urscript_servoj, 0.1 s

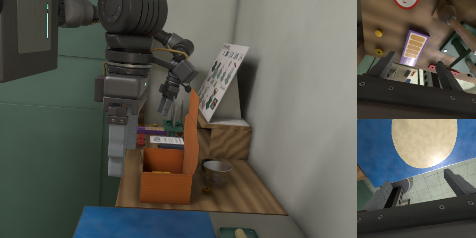R joints -41 129 24 112 -57 18 139, 452 -457 1079, 0 0 -100, 0 -100 0, 110. L joints 96 53 -129 65 -73 28 -64, 464 550 929, -26 -14 -96, 27 -96 6, 86. Torso joints 814. Base. Camera 525 -962 1259, 1 97 -23, 100 1 9
servoj([-0.7078, 2.2580, 0.4184, 1.9569, -1.0030, 0.3180, 2.4325]) # right
rq_move(0) # right
servoj([1.6709, 0.9184, -2.2485, 1.1404, -1.2808, 0.4910, -1.1151]) # left
rq_move(56) # left
set_torso([0.814])
set_base([0.000, 0.000, 0.0000])

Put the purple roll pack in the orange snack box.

servoj([-0.7090, 2.2575, 0.4177, 1.9545, -1.0025, 0.3186, 2.4301]) # right
servoj([1.6193, 0.9433, -2.2426, 1.1697, -1.2102, 0.4206, -1.1156]) # left
